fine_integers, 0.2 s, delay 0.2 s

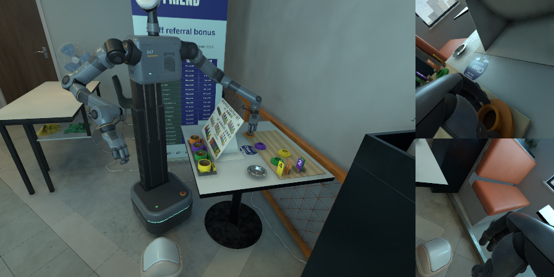R 374 -369 914, -1 -2 -100, 100 9 -1, 34, tips 17 22 123, 26 72 125, 6 72 124, -13 40 67. L 376 573 786, -1 -1 -100, -67 75 0, 43, tips 17 -14 124, 26 -74 125, 6 -74 124, -13 -40 67. Base. Camera 1244 -603 1484, -66 58 -48, 64 77 5
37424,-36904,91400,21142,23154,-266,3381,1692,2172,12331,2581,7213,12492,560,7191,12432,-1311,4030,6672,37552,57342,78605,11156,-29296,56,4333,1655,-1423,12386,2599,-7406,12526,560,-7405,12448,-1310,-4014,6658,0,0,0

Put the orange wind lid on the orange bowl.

37421,-36896,91407,21142,23154,-267,3454,1706,2147,12350,2586,7263,12479,560,7196,12428,-1328,4028,6682,37705,57279,79810,11153,-29296,60,2540,1750,-3243,12076,2502,-6718,12366,560,-6465,12228,-1310,-4014,6358,-17,1,-2
